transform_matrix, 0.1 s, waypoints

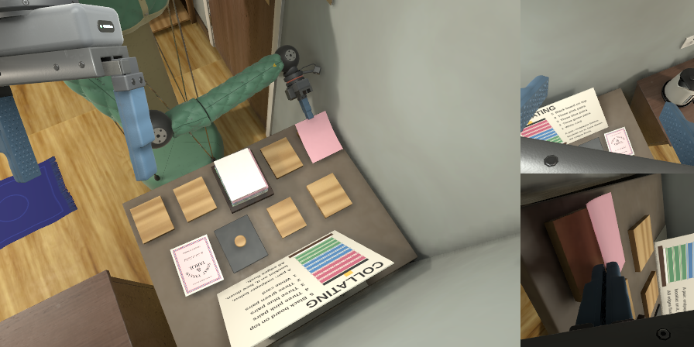R 590 347 869, 86 -18 -48, 47 -10 88, 1. L 760 -239 1591, 62 -38 -69, -67 -71 -21, 110. Base. Camera 946 -195 1859, -28 25 -93, 64 77 2
right matrix: 0.210 0.473 0.856 0.590 0.978 -0.105 -0.182 0.347 0.003 0.875 -0.484 0.869; gripper: 0.001
left matrix: 0.407 -0.670 0.621 0.760 -0.593 -0.711 -0.378 -0.239 0.695 -0.214 -0.687 1.591; gripper: 0.110
base: 0.000 0.000 0.000

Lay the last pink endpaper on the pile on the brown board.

right matrix: 0.209 0.239 0.948 0.604 0.978 -0.050 -0.203 0.345 -0.001 0.970 -0.245 0.931; gripper: 0.000
left matrix: 0.415 -0.672 0.614 0.760 -0.589 -0.712 -0.381 -0.239 0.693 -0.203 -0.691 1.591
